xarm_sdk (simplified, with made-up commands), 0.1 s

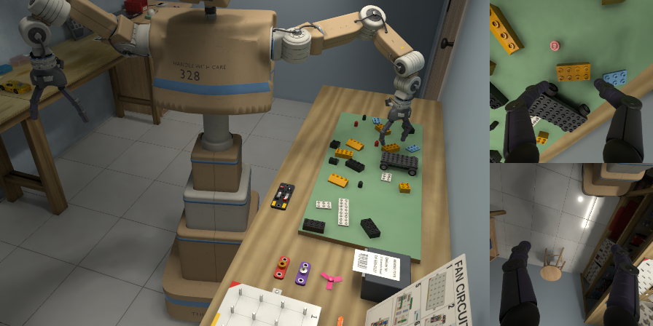R 404 -369 348, 0 0 -100, 0 100 0, 126, tips 0 -74 146, 0 74 147. L -22 677 74, 0 0 -100, -43 90 0, 73, tips 0 45 146, 0 -44 147. Base. Camera 1368 243 892, -82 -8 -57, -10 100 0
right.set_servo_cartesian([404.2, -369.0, 347.9, 179.9, 0.1, 180.0])
right.set_gripper_position(850)
right.move_thumb(0.0, -74.4, 146.1)
right.move_index(0.0, 73.6, 146.7)
left.set_servo_cartesian([-21.9, 677.5, 74.4, 180.0, 0.0, -154.5])
left.set_gripper_position(489)
left.move_thumb(0.0, 45.1, 146.5)
left.move_index(0.0, -44.1, 146.6)
base.move(0.0, 0.0, 0.0)

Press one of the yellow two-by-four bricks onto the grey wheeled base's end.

right.set_servo_cartesian([404.1, -368.8, 348.1, 179.9, 0.1, 180.0])
left.set_servo_cartesian([-27.1, 677.1, 72.9, 180.0, -0.1, -153.5])
left.move_thumb(0.0, 44.9, 146.5)
left.move_index(0.0, -44.4, 146.9)
